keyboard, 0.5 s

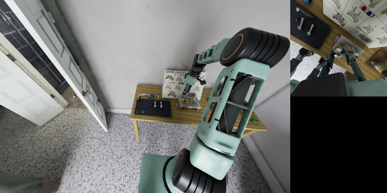R 330 565 545, 0 100 -1, 72 0 70, 38. Base. Camera 739, 0 75 67, 100 0 0

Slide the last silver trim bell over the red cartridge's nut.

> d27 f18 w4 q9 x10
